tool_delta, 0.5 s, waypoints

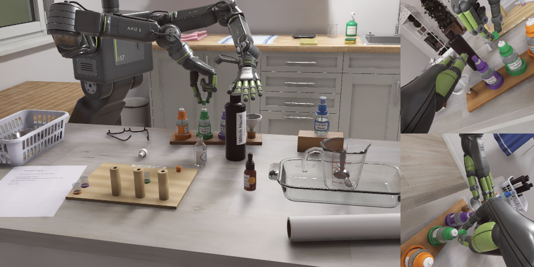R 1 372 1416, 2 99 -15, 97 2 23, 2, tips 15 35 125, 16 59 126, 7 44 72, -10 40 64, -21 39 58. L 128 420 1484, -2 95 -31, 10 31 95, 29, tips 56 -104 74, 27 -143 97, 5 -153 102, -17 -145 97, -40 -122 85. Base. Camera 512, -1 32 95, 100 3 0

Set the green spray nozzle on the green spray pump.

R504500503498502500498t500504499i501495499m500500499r500501500l501501500 L500500500500500500501t501500500i500500500m500500500r500500501 B500500500
